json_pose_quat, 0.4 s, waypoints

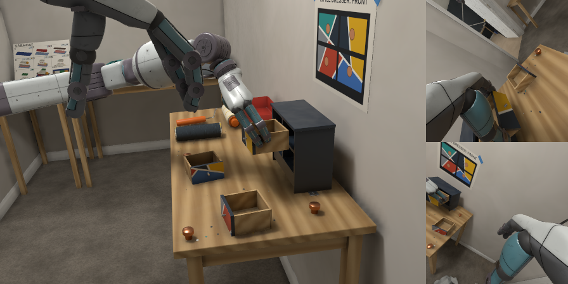R 687 -249 414, 0 0 -100, 100 0 0, 119, tips 21 -14 152, 30 130 154, 6 130 155. L 929 211 173, 42 4 -91, -11 99 0, 94, tips 22 -1 154, 30 -115 155, 6 -116 154. Base. Camera 749 -716 536, 7 92 -38, 99 -10 -7
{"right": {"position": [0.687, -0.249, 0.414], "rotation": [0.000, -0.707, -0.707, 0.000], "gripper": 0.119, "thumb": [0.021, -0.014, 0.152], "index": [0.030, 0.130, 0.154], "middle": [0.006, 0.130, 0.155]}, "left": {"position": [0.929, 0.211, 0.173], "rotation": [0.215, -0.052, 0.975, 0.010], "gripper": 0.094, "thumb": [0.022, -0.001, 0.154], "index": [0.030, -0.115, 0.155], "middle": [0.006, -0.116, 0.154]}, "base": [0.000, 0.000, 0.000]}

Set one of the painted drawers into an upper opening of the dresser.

{"right": {"position": [0.687, -0.250, 0.415]}, "left": {"position": [0.945, 0.208, 0.173], "rotation": [0.214, -0.050, 0.975, 0.009], "gripper": 0.080, "thumb": [0.023, -0.035, 0.153], "index": [0.030, -0.093, 0.155], "middle": [0.006, -0.104, 0.153]}, "base": [0.000, -0.001, 0.001]}
